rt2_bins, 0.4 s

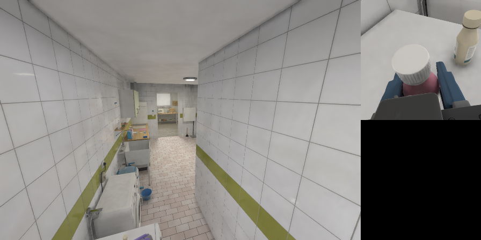R 717 5 99, 86 21 -46, 24 -97 1, 47. Base. Camera 47 79 1131, 74 -65 -20, -66 -75 0

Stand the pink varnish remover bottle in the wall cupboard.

0 120 106 199 127 129 129 169 128 128 128
